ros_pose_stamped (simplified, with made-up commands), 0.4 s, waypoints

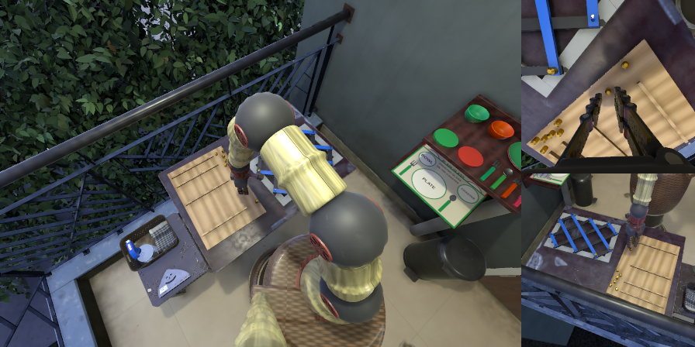R 413 318 693, 0 0 -100, -100 -1 0, 26. Base. Camera 37 203 1682, 43 4 -90, 10 -99 0
pose: {position: {x: 0.4131, y: 0.3180, z: 0.6932}, orientation: {x: 0.710, y: -0.704, z: 0.002, w: 0.001}}
gripper: {position: 0.0258}
base: {forward: 0.0000, left: 0.0000, turn_left: 0.000}

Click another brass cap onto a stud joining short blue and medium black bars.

pose: {position: {x: 0.4127, y: 0.3183, z: 0.6645}, orientation: {x: 0.710, y: -0.704, z: 0.000, w: 0.001}}
base: {forward: 0.0001, left: -0.0001, turn_left: 0.000}
